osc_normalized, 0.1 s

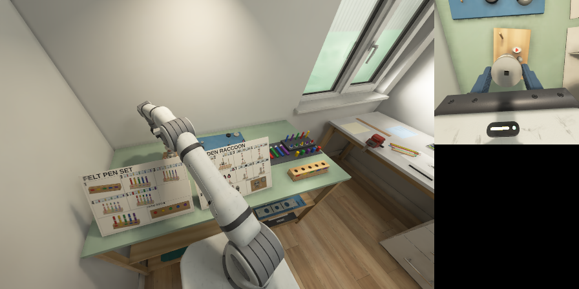R 739 209 168, -2 -24 -97, -100 5 1, 56. Base. Camera 3 124 755, 70 -23 -68, -31 -95 0

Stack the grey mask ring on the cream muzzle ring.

[0.002, 0.003, -0.011, 0.000, 0.000, 0.006, 0.12, 0.000, 0.000, 0.000]
